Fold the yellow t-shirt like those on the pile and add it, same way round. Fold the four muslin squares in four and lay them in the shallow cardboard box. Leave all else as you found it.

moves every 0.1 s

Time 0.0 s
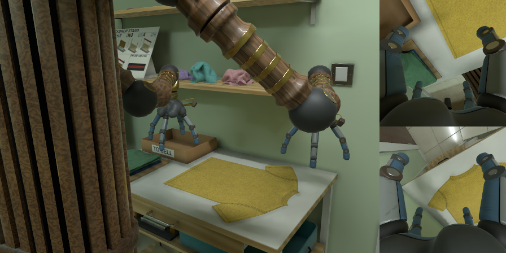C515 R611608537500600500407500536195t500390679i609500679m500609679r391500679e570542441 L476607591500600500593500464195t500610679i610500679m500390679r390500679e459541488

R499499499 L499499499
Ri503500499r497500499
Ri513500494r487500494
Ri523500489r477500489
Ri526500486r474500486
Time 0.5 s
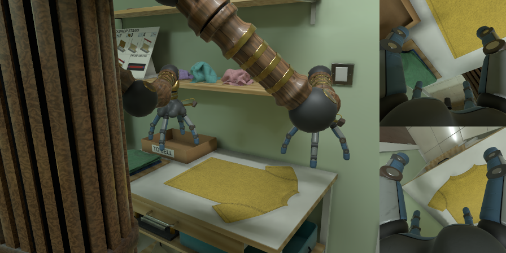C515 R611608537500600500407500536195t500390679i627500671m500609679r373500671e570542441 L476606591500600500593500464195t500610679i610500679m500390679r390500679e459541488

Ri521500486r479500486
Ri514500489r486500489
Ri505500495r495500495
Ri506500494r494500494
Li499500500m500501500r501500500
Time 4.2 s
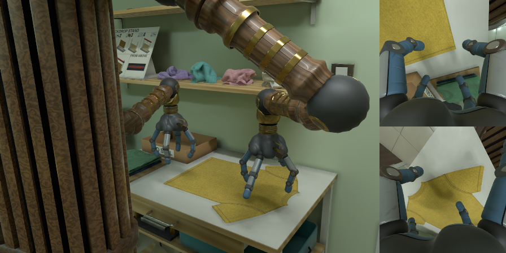C515 R559621504500600500421500561124t500427679i646500657m500570679r354500657e567530403 L477618575500600500475500403125t500574679i570500679m500430679r430500679e428564484

R481503497500503500500t500505500m500495500e513487504 L498503496500511500500i495500500m500505500r505500500
R480503497500503500500t500505500m500496500e514487506 L498503496500510500500t500495500i496500500m500504500r504500500
R481503497t500505500m500495500e514487507 L499504496500510500500t500495500i495500500m500505500r505500500
R482503498500502501500t500505500m500496500e514488509 L499504496500511499500t500495500i495500500m500505500r505500500
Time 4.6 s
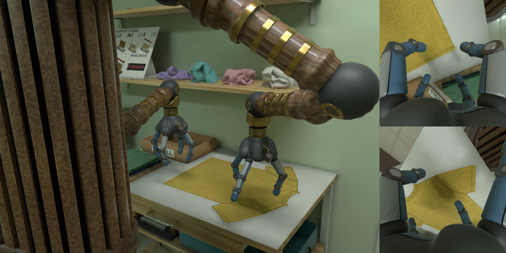C515 R551623503501600500423500564112t500433679i646500657m500565679r354500657e573525405 L477620573500600500459500409113t500567679i565500679m500435679r435500679e424566485

R483503498500503501500t500505500m500495500e514488510 L498504497500511499500t500495500i495500500m500505500r505500500
R482503498500503500500t500505500m500495500e513489511 L498503497500511500500t500495500i496500500m500504500r504500500
R484503498500503500500t500505500m500495500e510492510 L498503497500511500500t500495500i495500500m500505500r505500500
R486503498500503500500t500505500m500496500e507495508 L497504498500511500500t500495500r505500500
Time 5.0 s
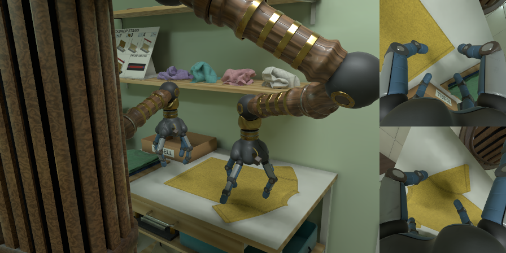C515 R544625502500600500427500568100t500439679i646500657m500560679r354500657e578521410 L476622572500600500444500417101t500561679i560500679m500440679r440500679e420568486

R487503498500502500500t500505500m500495500e505497507 L498504498500510500500t500495500i495500500m500505500r505500500
R488503497500502500500t500502500m500498500e505497506 L498504498500510500500t500495500i495500500m500505500r504500500
R488504497500502501500t500509498i496500503m500488498r504500503e502500504 L497505498500510499500t500495500i495500500m500505500r505500500
R488504498500502501500t500503500i501500500m500498500r499500500 L497505498500510499500t500495500i495500500m500505500r504500500
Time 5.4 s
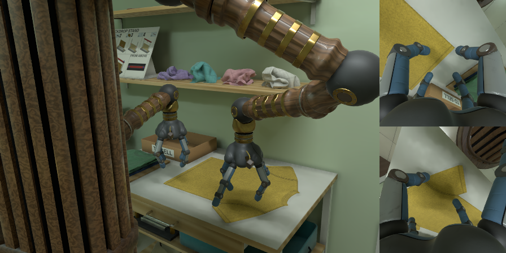C515 R540626501500600500429500571085t500447678i644500659m500552678r356500659e580520412 L476624571500600501432501427089t500555679i554500679m500446679r446500679e416570487

R488504498500502500500t500504500i501500499m500496500r499500499 L497505498500510500500t500495500i495500500m500505500r505500500
R489504498t500500501 L497505497500510500500t500497499i496500499m500504499r504500499
R489504498500502500500t500507498i497500503m500489497r503500503 L498505498500510500500t500491497i486500496m500514496r514500496
R489504498t500502500i501500500m500499500r499500500e501502505 L498505498500510500500t500498500i498500500m500502500r502500500
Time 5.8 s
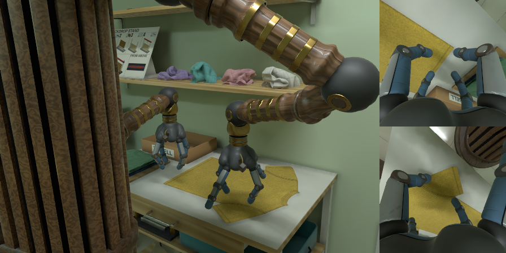C515 R535629501500600500431500573076t500451678i645500658m500547677r355500658e578523412 L475627571500600501421500439072t500547677i544500677m500456677r455500677e412571489

R490504498500502500500t500504500m500498501e503500506 L498505498499510500500t500498501i498500501m500502501r502500501
R490504498500502500500t500502501i501500499m500499502r499500499e500503503 L498505498500510500500t500499502i500500502m500500502r500500502
R490504498500502500500t500504501e499504503 L497505498500510499500t500497501i497500501m500503501r503500501
R491504498500502500500t500504500m500496500e502500506 L497505498500510499500t500496500i496500500m500504500r504500500
